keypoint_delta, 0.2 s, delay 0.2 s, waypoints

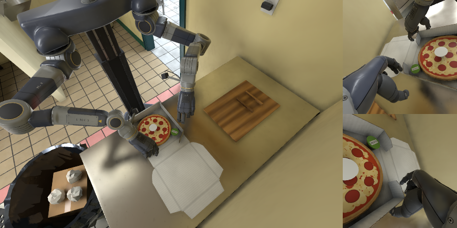R -154 730 220, -8 97 -25, 96 1 -30, 46, tips 15 5 124, 15 88 125, 6 43 74, -10 40 66, -21 39 59. L 17 657 380, 1 100 0, 16 0 99, 54, tips 15 -12 124, 23 -81 125, 6 -81 125, -10 -40 66, -22 -39 60. Base. Camera 1666, -5 86 51, 100 6 0

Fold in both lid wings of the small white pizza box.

R497459482514501490508496500t501501500i500500500m500499499r500500499l500500500 L500500500501500505500500496t500500500i500500500m500500500r500501499l500500499 B500500500
